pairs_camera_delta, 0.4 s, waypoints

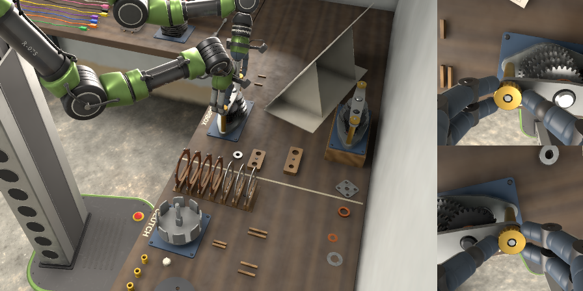R 14 -121 1385, 0 70 71, -43 64 -64, 20, tips 0 -19 145, 12 18 147, -12 17 147. L 67 -231 1491, 1 68 74, -26 71 -65, 20, tips 0 19 145, 12 -18 147, -12 -18 147. Base. Camera 1863, -1 -69 -72

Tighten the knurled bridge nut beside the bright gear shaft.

R: position x=-2 y=-3 z=-2 rotation rx=-0.7 ry=-32.1 rz=-33.7 grip=+8 thumb thumb_x=+0 thumb_y=-4 thumb_z=+0 index index_x=+0 index_y=+4 index_z=+0 middle middle_x=+0 middle_y=+4 middle_z=+0 | L: position x=+2 y=-3 z=-3 rotation rx=+0.1 ry=-32.3 rz=-33.3 grip=+9 thumb thumb_x=+0 thumb_y=+4 thumb_z=+0 index index_x=+0 index_y=-4 index_z=+0 middle middle_x=+0 middle_y=-4 middle_z=+0 | base forward=+0 left=+0 turn_left=+0.0
